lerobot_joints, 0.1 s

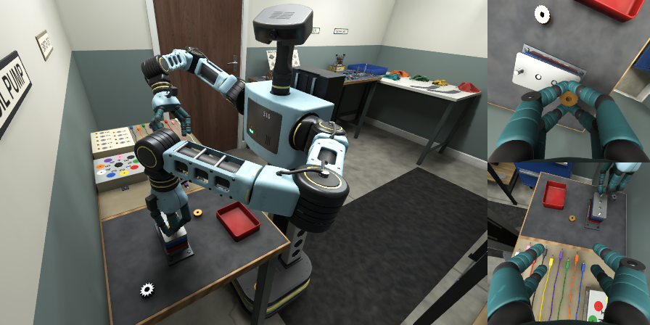R joints 139 60 -120 118 139 -64 34, 406 -111 210, -1 58 -82, 97 19 12, 69, tips 19 -43 131, 19 43 131, -19 43 131, -19 -43 131. L joints 97 43 -88 96 -85 96 167, 507 175 100, 0 0 -100, -40 92 0, 0, tips 19 5 131, 19 -6 131, -19 -6 131, -19 5 131. Torso joints 638. Base. Camera 570 584 546, -45 -71 -54, -86 51 5
{"right_j1.pos": 138.8, "right_j2.pos": 60.4, "right_j3.pos": -120.3, "right_j4.pos": 118.4, "right_j5.pos": 139.0, "right_j6.pos": -64.2, "right_j7.pos": 33.8, "right_grip.pos": 62, "right_thumb_x.pos": 18.6, "right_thumb_y.pos": -42.6, "right_thumb_z.pos": 131.2, "right_index_x.pos": 18.6, "right_index_y.pos": 42.7, "right_index_z.pos": 131.5, "right_middle_x.pos": -18.6, "right_middle_y.pos": 42.7, "right_middle_z.pos": 131.5, "right_ring_x.pos": -18.6, "right_ring_y.pos": -42.7, "right_ring_z.pos": 131.5, "left_j1.pos": 96.6, "left_j2.pos": 42.9, "left_j3.pos": -87.8, "left_j4.pos": 96.0, "left_j5.pos": -85.1, "left_j6.pos": 95.7, "left_j7.pos": 166.8, "left_grip.pos": 0, "left_thumb_x.pos": 19.2, "left_thumb_y.pos": 4.7, "left_thumb_z.pos": 130.9, "left_index_x.pos": 18.6, "left_index_y.pos": -5.8, "left_index_z.pos": 131.2, "left_middle_x.pos": -18.6, "left_middle_y.pos": -5.5, "left_middle_z.pos": 130.7, "left_ring_x.pos": -18.6, "left_ring_y.pos": 5.2, "left_ring_z.pos": 131.0, "t1.pos": 637.9, "forward.pos": 0.0, "left.pos": 0.0, "turn_left.pos": 0.0}

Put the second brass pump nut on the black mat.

{"right_j1.pos": 138.8, "right_j2.pos": 60.4, "right_j3.pos": -120.3, "right_j4.pos": 118.4, "right_j5.pos": 139.0, "right_j6.pos": -64.2, "right_j7.pos": 33.8, "right_grip.pos": 62, "right_thumb_x.pos": 18.6, "right_thumb_y.pos": -42.9, "right_thumb_z.pos": 131.2, "right_index_x.pos": 18.6, "right_index_y.pos": 43.1, "right_index_z.pos": 131.5, "right_middle_x.pos": -18.6, "right_middle_y.pos": 43.1, "right_middle_z.pos": 131.5, "right_ring_x.pos": -18.6, "right_ring_y.pos": -43.1, "right_ring_z.pos": 131.5, "left_j1.pos": 96.7, "left_j2.pos": 42.9, "left_j3.pos": -87.8, "left_j4.pos": 96.0, "left_j5.pos": -85.1, "left_j6.pos": 95.7, "left_j7.pos": 166.8, "left_grip.pos": 1, "left_thumb_x.pos": 18.3, "left_thumb_y.pos": -11.2, "left_thumb_z.pos": 121.9, "left_index_x.pos": 18.6, "left_index_y.pos": 18.2, "left_index_z.pos": 116.2, "left_middle_x.pos": -18.6, "left_middle_y.pos": 17.4, "left_middle_z.pos": 116.7, "left_ring_x.pos": -18.6, "left_ring_y.pos": -17.8, "left_ring_z.pos": 117.0, "t1.pos": 637.9, "forward.pos": -0.1, "left.pos": 0.0, "turn_left.pos": 0.0}
